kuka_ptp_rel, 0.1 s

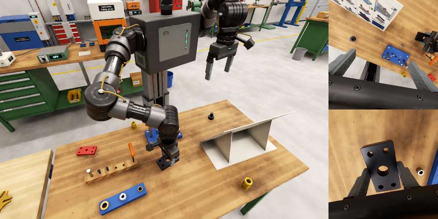R joints 75 41 -99 99 -72 -15 58, 481 -300 964, 1 -1 -100, -100 2 -1, 55. L joints 145 -9 -129 98 -32 48 -157, 457 -25 1331, 0 0 -100, 0 -100 0, 110. Torso joints 925. Base. Camera 811 -539 1624, -63 43 -64, 57 82 -1

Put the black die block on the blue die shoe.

R: PTP_REL {A1 -0.10, A2 -0.78, A3 -1.73, A4 4.72, A5 0.05, A6 -2.09, A7 6.42}
R: GRIP(45.5)
L: PTP_REL {A1 -0.02, A2 -0.04, A3 -0.02, A4 -0.09, A5 -0.01, A6 0.05, A7 -0.03}
